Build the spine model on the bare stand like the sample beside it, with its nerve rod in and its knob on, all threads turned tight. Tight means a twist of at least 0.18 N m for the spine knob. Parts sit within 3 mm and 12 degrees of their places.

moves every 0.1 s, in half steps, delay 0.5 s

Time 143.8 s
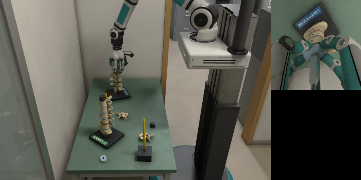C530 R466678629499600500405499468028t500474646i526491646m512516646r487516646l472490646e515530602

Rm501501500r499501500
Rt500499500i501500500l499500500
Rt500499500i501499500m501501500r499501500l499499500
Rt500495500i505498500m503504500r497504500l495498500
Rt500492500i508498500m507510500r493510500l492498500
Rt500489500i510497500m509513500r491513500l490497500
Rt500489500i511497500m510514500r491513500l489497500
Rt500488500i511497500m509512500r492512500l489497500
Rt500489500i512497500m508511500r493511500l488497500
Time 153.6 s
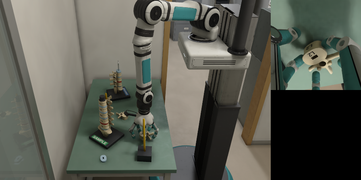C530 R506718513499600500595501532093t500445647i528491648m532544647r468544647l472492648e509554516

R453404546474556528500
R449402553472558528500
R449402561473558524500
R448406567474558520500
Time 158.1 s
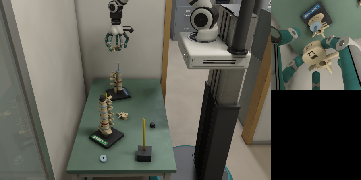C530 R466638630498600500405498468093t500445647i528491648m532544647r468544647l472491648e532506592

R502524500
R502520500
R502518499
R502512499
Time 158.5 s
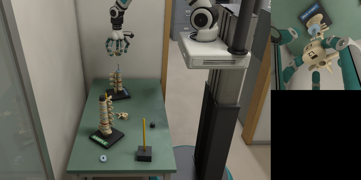C530 R466646629496600500405496469093t500445647i528491648m532544647r468544647l472491648e529510594

R502510499
R502508500
R502508500
R502506499
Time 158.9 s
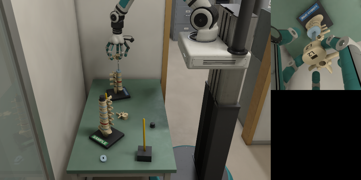C530 R466652629496600499405496469093t500445647i528491648m532544647r468544647l472491648e526513596

R502506499
hold
hold
hold
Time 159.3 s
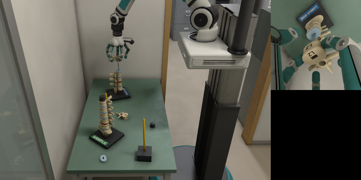C530 R466655629496600499405496469093t500445647i528491648m532544647r468544647l472491648e525514597

R502504500500502502500
R502510500
R504516501
R502520500
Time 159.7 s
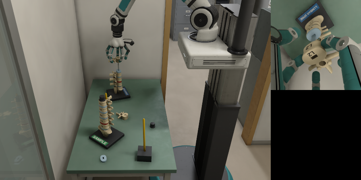C530 R466657629496600499405496469093t500445647i528491648m532544647r468544647l472491648e524515597

R502528500
R502536499
R502538499
R502536499
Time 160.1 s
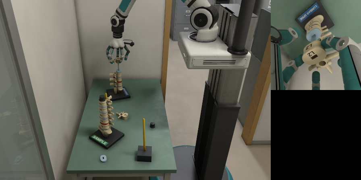C530 R466659629495600499405495470093t500445647i528491648m532544647r468544647l472491648e524516598

R502530499
R502524499
R502516499
R502512499
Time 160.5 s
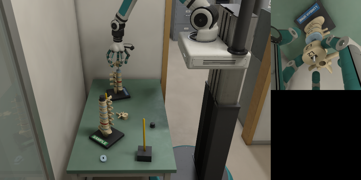C530 R466666629495600499405495470093t500445647i528491648m532544647r468544647l472491648e521520599

hold
hold
hold
Ri510497500l490497500
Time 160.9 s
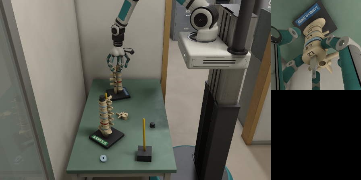C530 R466673629495600499405495470093t500445647i528490648m532544647r468544647l472491648e518525601

Ri508498499l492497499
Ri507498498l493498498
R502498500i509497499l491497499
Ri511497500l489496500
Ri512496500l488496500
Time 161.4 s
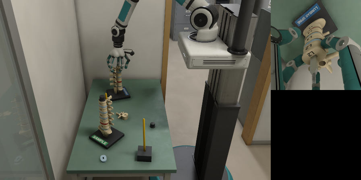C530 R466674629495600499405495470093t500445647i528490648m532544647r468544647l472491648e517526601

Ri510497500l491497500
hold
hold
Ri501500500
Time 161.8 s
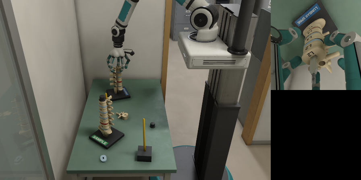C530 R466674629495600499405495470093t500445647i537488646m532544647r468544647l462488647e517526601

hold
hold
R500482500t500504500i497501500m498497500r502497500l504501500
R500464500t500505500i495502500m497496500r503496500l505501500
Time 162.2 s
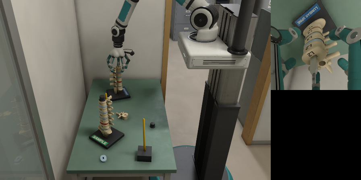C530 R466674629495600499405495470093t500445647i547484647m532544647r468544647l452485647e517526601

R500448500503496505500t500505500m497496500r503496500
R500440498508490508500t500505500i496501500m497496500r503496500l503501500
R499436498513482514500t500505500m497496500r503496500
R495436495519474521500t500503499i496501499m498497499r502496499l504502499
R487434484525466525500t500511497i485505496m491487496r509487496l516505496
R479432468528458528500t500501500i501500500m499498500r501498500l501500500
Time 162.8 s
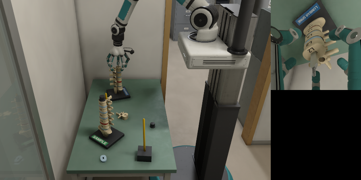C530 R466670629495600499405495470088t500448647i546485647m531542647r469543647l454485647e519523601

R467434444528452528500i503499501l497499501
R456442423528450528500
R447456408525450523500
R442470396520452520500
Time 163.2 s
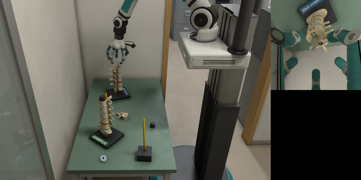C530 R464657629484598508411489457078t500454647i543486647m528538647r473538647l457486647e526512595

R442480390516456517500i501500500
R446488387515460512500
R451494386514460510500
R455498385512460509500
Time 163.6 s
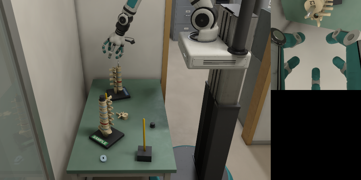C530 R456643618459590518434485426072t500455647i541487646m526535646r474535646l459487647e534502584

R459500386512462509500
R461502385512462509500
R464506383513462507500
R468510382513460505500
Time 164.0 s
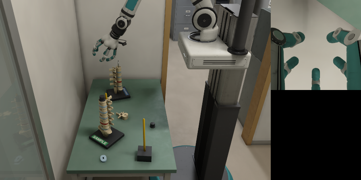C530 R443638595444582514464491407073t500455647i542486647m526536647r474536647l458486647e532501575

R470512383513460505500
R475514382515460506500
R481518382515460504500
R487522383516460502500
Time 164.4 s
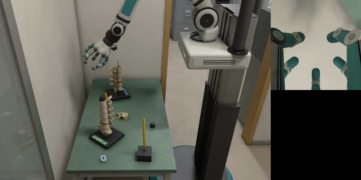C530 R434638573437577506489498401073t500455647i543486647m526536647r474536647l458486647e527504565

R493528385516458500500
R498534386519458499500
R504542387519456497500
R511548391520456493500
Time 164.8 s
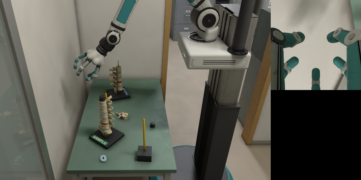C530 R426641543433574493523511403073t500455647i543486647m526536647r474536647l458486647e522509555

R524556399523456489500
R533564405524454486500
R543572414525454482500
R552576425526454478500
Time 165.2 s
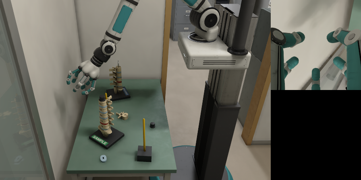C530 R423647520436576484548522415073t500455647i543486647m526536647r474536647l458486647e517516544

R562578435527454476500
R569580450527456474500
R569574466525460473500
R563564479523464473500
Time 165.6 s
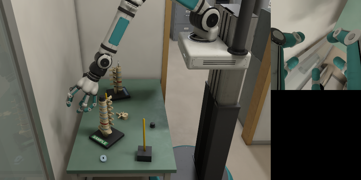C530 R427661494451584478577531445073t500455647i543486647m526536647r474536647l458486647e513526533

R554556489521470476500
R547552495518476480500
R537546499512482485500
R527540501507488489500
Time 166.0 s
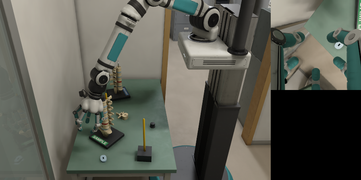C530 R441679479474595484595523481073t500455647i543486647m526536647r474536647l458486647e511539522

R516522502503494495500
hold
R501498502
R501498502
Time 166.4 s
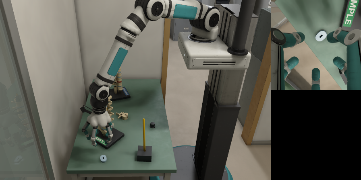C530 R453693476494600497600506506073t500455647i543486647m526536647r474536647l458486647e510552515

hold
hold
R501496502
hold
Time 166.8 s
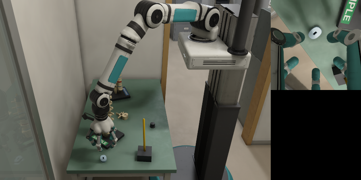C530 R457699476500600500599500512073t500455647i543486647m526536647r474536647l458486647e510557513

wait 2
R501514504500494500500t500504500i497501500m498497500r502497500l504501500
R501534504500488500500t500505500i495501500m497496500r503496500l505502500
R500552506500484500500t500505500m497496500l505502500
R500560506500482500500t500505500i495501500m497496500r503496500l505502500
R501562504498486500500t500502499i497501499m498498499r502498499l503501499
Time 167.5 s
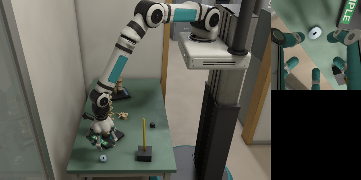C530 R457699476500600500599500512073t500455647i543486647m526536647r474536647l458486647e510557514

R501558502498492500500t500506499i492503498m495494498r505493498l508502498
R501548502t500501500i498501500m499499500r501499500l501500500
R501538502t500503500i497501500m498497500r502497500l504501500
R501526502t500499501i502499501m501502501r499502501l497499501
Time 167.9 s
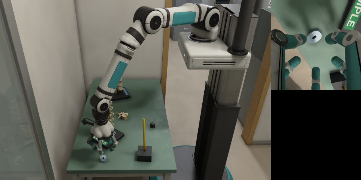C530 R456708477500600500598500522064t500460647i538487647m524532647r476532647l462488647e509563513

R501520502
R502512500
R503508503
hold
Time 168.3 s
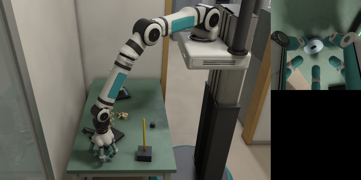C530 R456720477501600500596499527055t500464646i533489646m521529646r480528646l467489646e508576513

R501502502t500499500
hold
hold
R501500502t500503500i498501500m499498500r501498500l503501500
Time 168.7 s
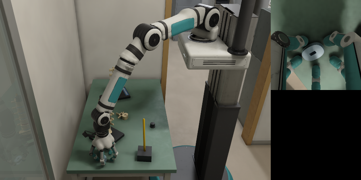C530 R456724477501600500596499527057t500464647i534488646m521530646r479529646l465489646e508581513

R501498502t500505500i496501500m498496500r502496500l504501500
hold
R504498501t500505500i496501500m498496500r503496500l504501500
Rt500505500i496501500m498497500r503497500l504501500
Rm497497500r503497500l504501500
Rt500505500i496501500m497497500r503496500l504501500
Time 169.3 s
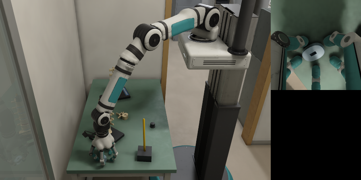C530 R456724477500600500596500527055t500465646i534489646m521530646r479529646l466489646e508582514

Rt500505500i496501500m497497500l505502500
Rt500499500i501500500m498496500r502496500l499500500
Rt500499500m498496500r503496500l499499500
Rm498496500r503496500
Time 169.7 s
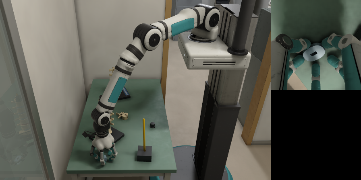C530 R456724477500600500596500527044t500471646i529490646m519525646r482525646l470490646e508581513

R501498502m497496500r503496500
Rr503496500
Rm497496500r503496500
Rm497496500r500499500
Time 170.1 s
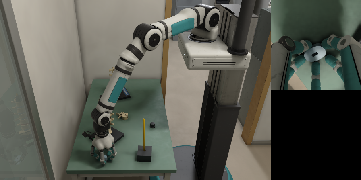C530 R456724477500600500596500527037t500473647i529491647m516522646r485521646l471491647e508581513

Rm497496500
Rt500503499i497501499m498498499r503497498l504501499
Rt500507497i492502497m496495496r506493496l509503497
Rt500510495i488504495m494491493r508489493l513504494
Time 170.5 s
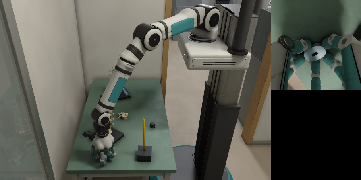C530 R456724477500600500596500527030t500472647i530491646m513517647r488517647l471490647e508581513

Rt500510496l511504495
Rr506490494
hold
Ri489502496l510503496
hold
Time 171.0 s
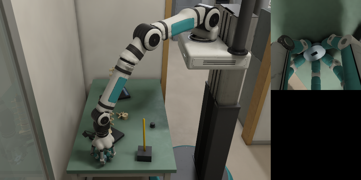C530 R456724477501600500596500527028t500473647i528491646m511516646r489515646l472491647e508581513

hold
R501482502
R500464502500500502500
R494448500497502503500
R488440499494506507500m495491495r504490495
R472434497490514516500
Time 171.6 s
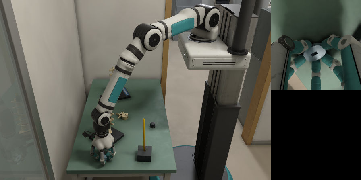C530 R456724477500600500596500527026t500473646i528491646m511515646r490515646l473491646e508581513

R458432495484522521500
R449422499479528526500
R445412506474532528500
R446402519472536528500
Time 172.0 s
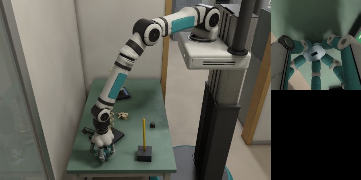C530 R456718477499600499597501526026t500473647i528491646m511515646r490515646l473491646e508575513

R448396532471540526500
R453396546472542522500
R460400560473544518500m496491496l511502496
R467406572474544514500
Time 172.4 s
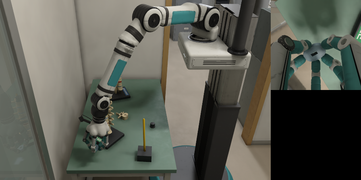C530 R446703476483598489598518510027t500473647i528491646m511515646r489515646l473491646e508559516

R472412584475544510500
R478418593476546506500
R480422600476546504500
R486428604477544502500
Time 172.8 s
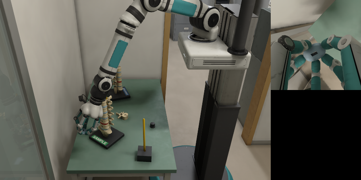C530 R434681482460589478590535476027t500473647i528491646m511515646r489515646l473491646e509541524

R489432607477544500500
R494436610479546501500
R496440611480546499500
R500444614480544499500
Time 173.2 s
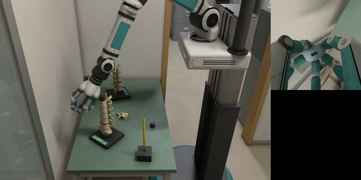C530 R427661499445580478573534441027t500473647i528491646m511515646r489515646l473490646e513525535

R503446616480544499500r503490495
R507450615480544497500
R511454616480544497500
R517458620481544495500
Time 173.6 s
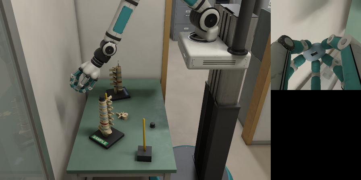C530 R424646522437576484548522415027t500473647i528491646m511515646r489515646l473490646e519514547

R521462621481546493500
R525466620481546493500
R533474620480546491500
R539482622479548486500
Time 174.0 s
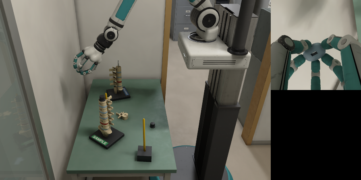C530 R425635547435575494517506402027t500473647i528491646m511515646r489514646l473490646e526505557

R545488621477548484500
R552498619476550479500
R559508616476550473500t500510495m497492496r504491496l511503495
R563516609477548469500
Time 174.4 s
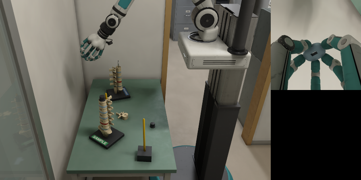C530 R429627572438578504482491402027t500473647i528491646m511515646r489514646l473490646e533500566

R568524598478548465500
R565528583482544466500
R561528569486536467500
R556528556487530470500
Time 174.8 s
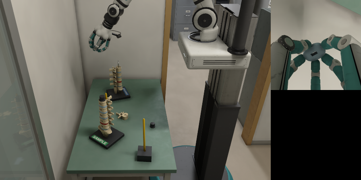C530 R439625597450586510447479418027t500473647i528491646m511515646r489514646l473490646e539497574

R548528545490524475500
R537530532492518482500
R526530519495512486500
R514520510498506491500
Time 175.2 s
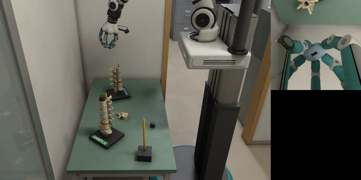C530 R453630619476597508418484446027t500473646i528491646m511515646r489514646l473490646e537500583

hold
R502498499
hold
hold
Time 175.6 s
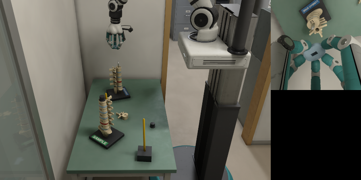C530 R464636629495600502407496463027t500473646i528491646m511515646r489514646l473490646e533505591

hold
hold
hold
R502500499
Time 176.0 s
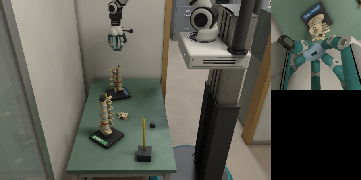C530 R466639630499600501406499466027t500473646i528491646m511515646r489514646l473490646e531507592

Ri488502496r503491496
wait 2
R502510499500500502500i490501496m498493496r503492496l510503496
R505524497t500509496m498493497
R505534497500498502500r502493497l509502496
